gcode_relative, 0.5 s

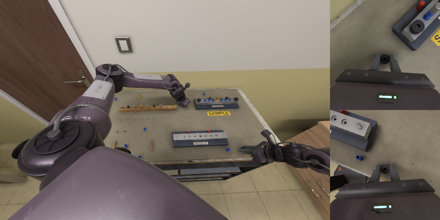R 549 -168 30, 22 45 -86, 90 -44 0, 26. L 652 255 30, 49 -10 -87, -20 -98 0, 27. Base. Head 36 50. Camera 119 46 624, 52 38 -77, 59 -81 0

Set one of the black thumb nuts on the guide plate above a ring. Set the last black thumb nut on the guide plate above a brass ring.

T1 G91 G1 X0.1 Y5.5 Z30.3 A0.0 B0.1 C-0.5 S0.8
T2 G91 G1 X-8.2 Y-2.4 Z29.6 A0.3 B-0.4 C1.5 S0.9
